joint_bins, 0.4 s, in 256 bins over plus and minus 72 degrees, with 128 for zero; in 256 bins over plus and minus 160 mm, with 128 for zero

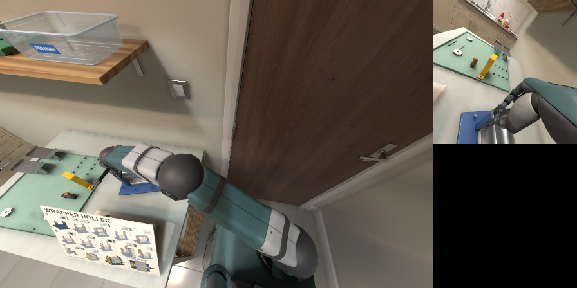R joints -77 55 65 23 8, 207 728 159, -8 3 -100, 34 94 0, 8, tips 16 31 124, 16 63 125, 7 45 63. Torso joints 660. Base. Camera 12 190 803, 59 13 -80, 21 -98 0

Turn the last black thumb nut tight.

128 128 127 129 128 42 127 111 132 126 146 133 128 128 129 128 128 128 128
